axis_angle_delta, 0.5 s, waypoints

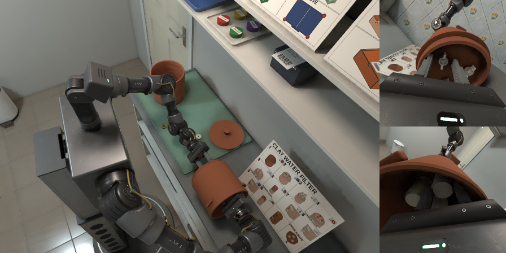R 477 -227 152, -14 99 -6, 63 13 76, 51. L 463 -104 144, 12 -99 7, -67 -13 -73, 47. Base. Camera 145 -629 1317, 22 54 -81, 93 -37 1

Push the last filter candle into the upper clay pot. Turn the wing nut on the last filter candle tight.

right position: 0.0 0.0 0.0; rotation: 0.13 -0.99 0.06 38.6; gripper: 4.1
left position: -0.1 0.0 -0.1; rotation: -0.12 0.99 -0.08 38.8
base: 0.0 0.0 0.0
